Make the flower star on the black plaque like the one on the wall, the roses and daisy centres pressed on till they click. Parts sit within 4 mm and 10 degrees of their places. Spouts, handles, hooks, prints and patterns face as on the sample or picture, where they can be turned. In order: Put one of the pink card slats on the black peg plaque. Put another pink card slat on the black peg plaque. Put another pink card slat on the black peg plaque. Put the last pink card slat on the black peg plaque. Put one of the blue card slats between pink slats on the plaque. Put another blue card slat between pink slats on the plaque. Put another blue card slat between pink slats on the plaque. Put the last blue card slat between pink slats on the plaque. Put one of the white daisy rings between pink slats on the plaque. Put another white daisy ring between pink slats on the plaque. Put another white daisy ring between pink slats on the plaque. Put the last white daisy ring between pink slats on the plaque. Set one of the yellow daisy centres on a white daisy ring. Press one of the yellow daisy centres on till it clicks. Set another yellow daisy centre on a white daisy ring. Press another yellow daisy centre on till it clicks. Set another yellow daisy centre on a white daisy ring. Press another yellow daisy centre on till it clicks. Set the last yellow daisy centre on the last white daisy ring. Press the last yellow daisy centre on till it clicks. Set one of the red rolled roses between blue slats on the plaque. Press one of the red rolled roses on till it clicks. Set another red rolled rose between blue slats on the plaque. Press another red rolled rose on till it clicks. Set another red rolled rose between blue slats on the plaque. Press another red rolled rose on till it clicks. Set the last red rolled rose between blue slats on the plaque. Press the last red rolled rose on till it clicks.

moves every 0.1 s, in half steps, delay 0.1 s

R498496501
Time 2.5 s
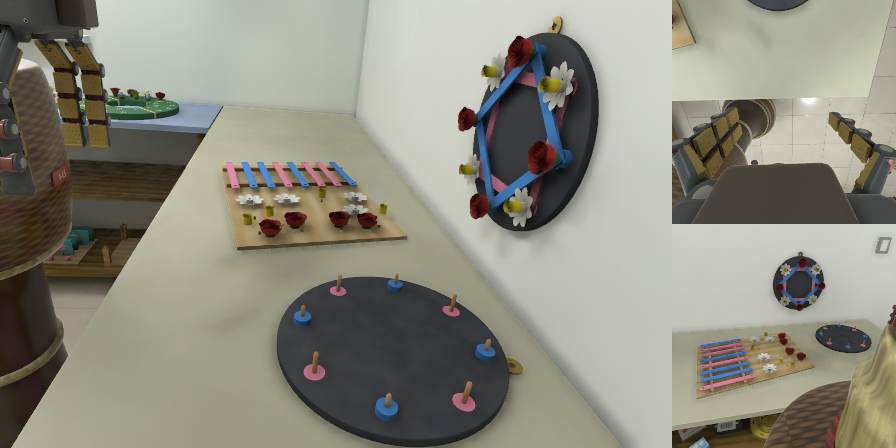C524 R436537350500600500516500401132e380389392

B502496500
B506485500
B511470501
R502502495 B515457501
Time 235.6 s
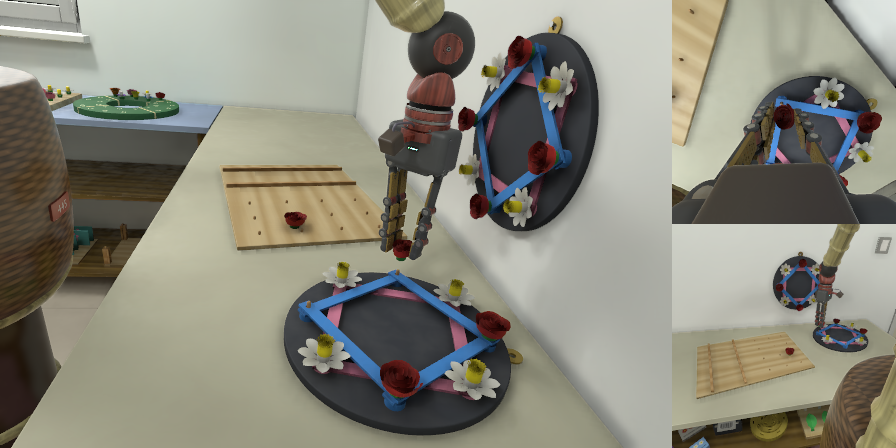C524 R531572397500600500578500437031e451434395

hold
hold
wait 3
R496496502
hold
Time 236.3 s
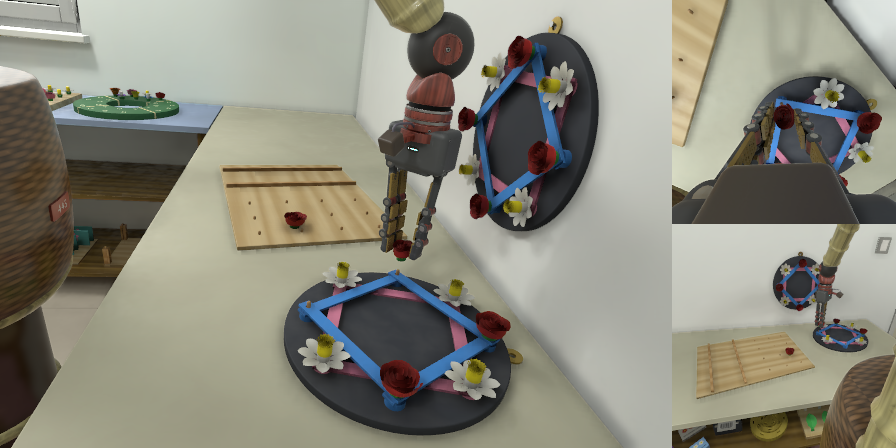C524 R531572398500600500578500437031e451434396

hold
hold
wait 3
R497506504
R496516509
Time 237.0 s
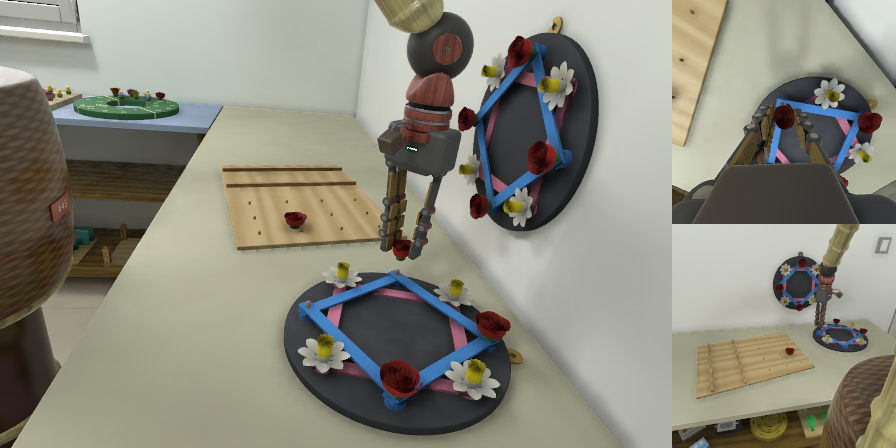C524 R531572398500600500578500437031e451434396

R497528508
R499532503
R497524499
R497510499
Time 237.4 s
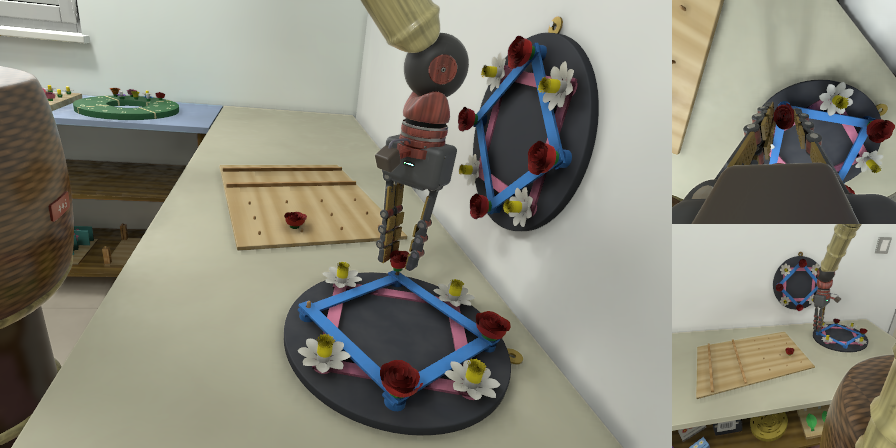C524 R531578399500600500578500437031e453438396

R495504498
hold
hold
hold
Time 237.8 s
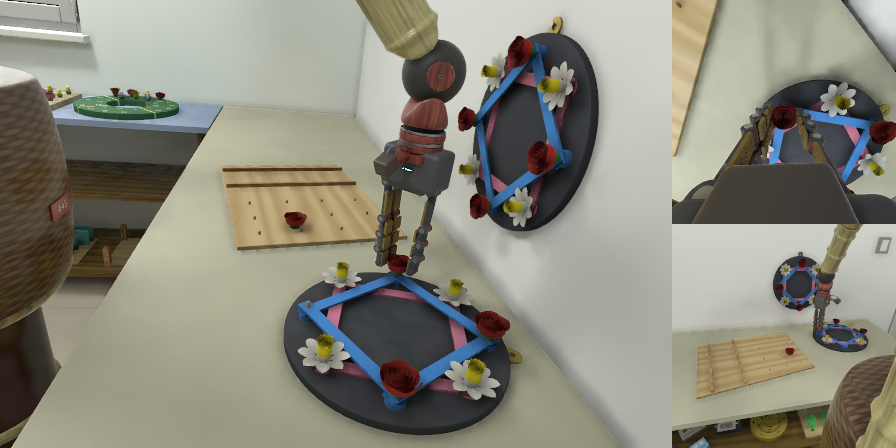C524 R531580399500600500578500437037e453439396

R497496499500500500511
hold
hold
R498496501
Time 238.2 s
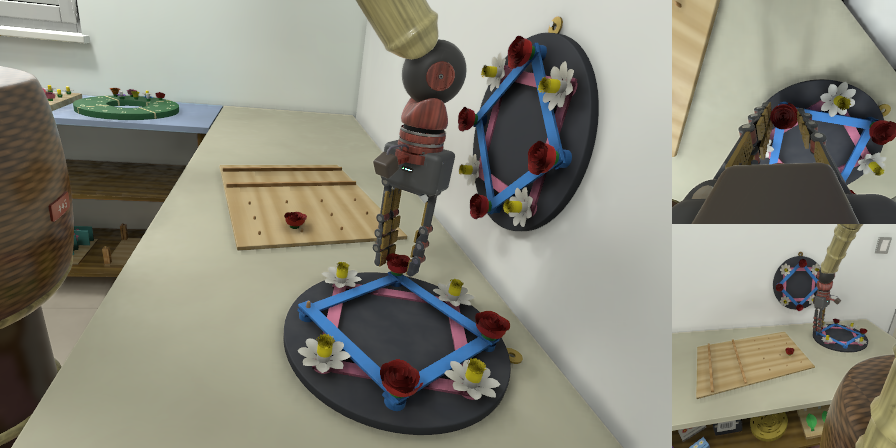C524 R531580399500600500578500437044e453439396

hold
hold
R497494499
R497482499
R497472499500500500476
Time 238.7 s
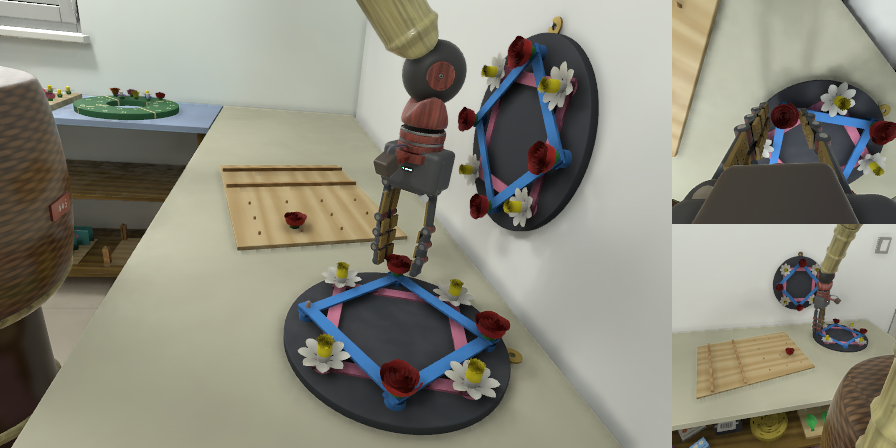C524 R531579399500600500578500437048e452438396

R500470500
R498478501
R498486501
R497494499
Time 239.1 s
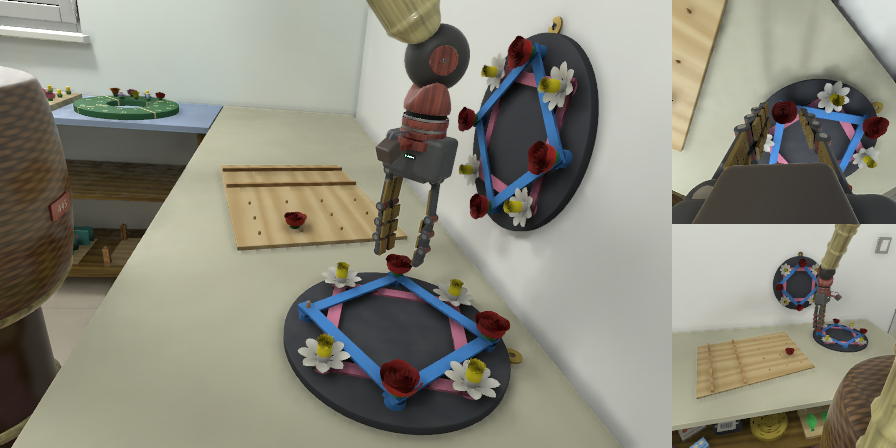C524 R531575399500600500578500437048e452435396

hold
R499496498500500500475
hold
R497496499
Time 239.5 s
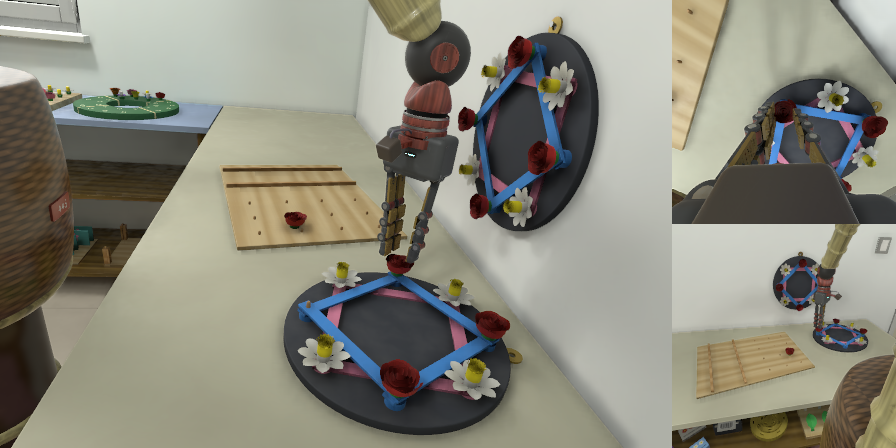C524 R531574399500600500578500437020e451435396

hold
R497502499
R498508501
R498516501
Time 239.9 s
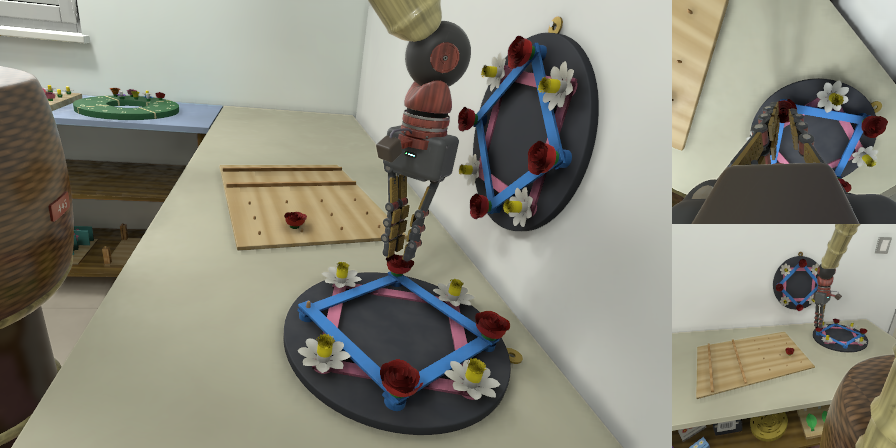C524 R531575399500600500578500437016e452436396

R498520501
R496526500
R496534500
R496536500
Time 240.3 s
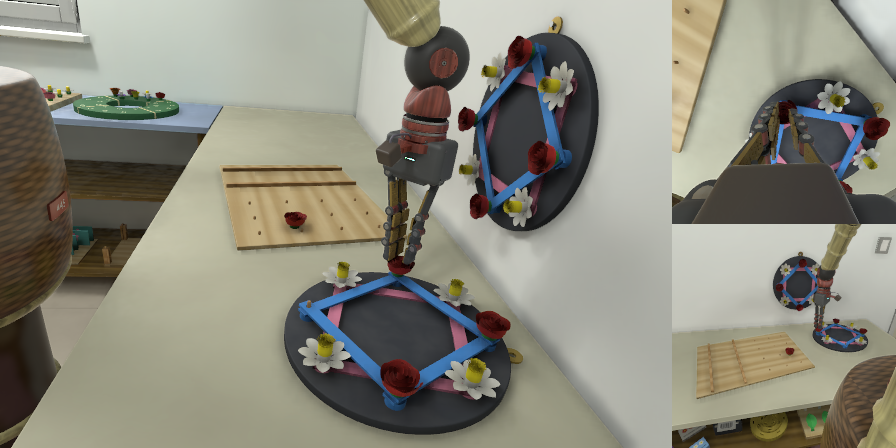C524 R531576399501600500578500437016e453438396

R493536499
hold
hold
R490524498
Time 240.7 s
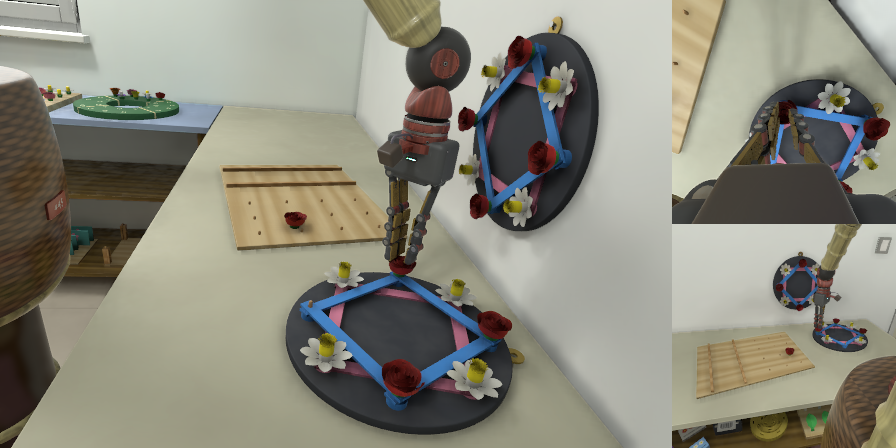C524 R532576399501600500578500437017e453439396

R488510499
R480488508
R465468523500500500538
R444460548
